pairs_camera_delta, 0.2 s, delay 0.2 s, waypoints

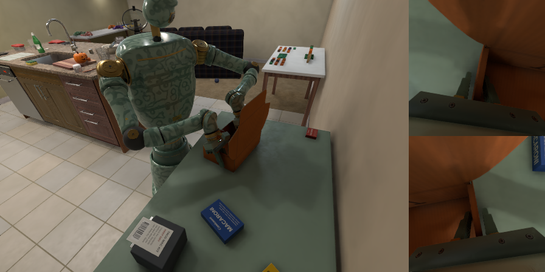R 86 117 850, 37 89 26, -60 44 -67, 26. L 239 -5 1002, 44 83 33, -62 55 -56, 26. Base. Camera 638, -5 -80 -60

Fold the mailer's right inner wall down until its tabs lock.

R: position x=+1 y=-7 z=-6 rotation rx=+0.8 ry=+3.4 rz=-3.7 grip=+10 | L: position x=+0 y=-8 z=-8 rotation rx=-1.4 ry=+1.3 rz=-3.1 grip=+10 | base forward=+0 left=+0 turn_left=+0.0
